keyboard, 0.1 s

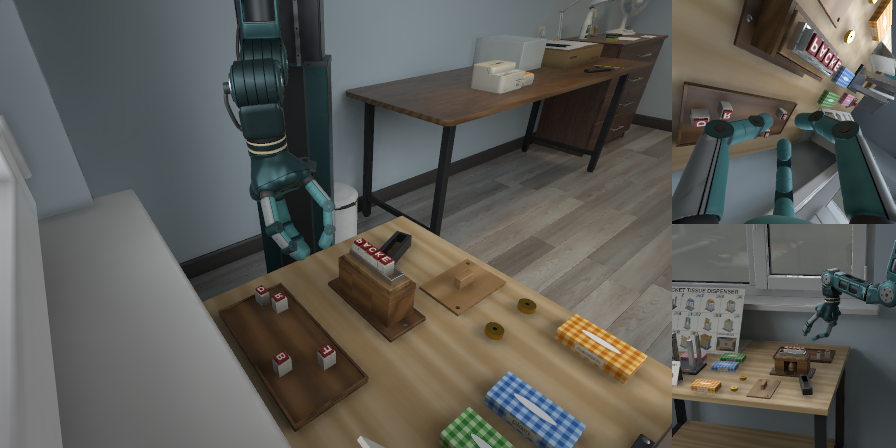R -49 337 477, 39 78 -48, 41 -62 -67, 31, tips 0 -24 152, 21 12 152, -21 12 152. Base. Camera 470, -1 53 85, 100 2 0

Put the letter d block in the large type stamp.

> a15 f6 i3 q7 j4
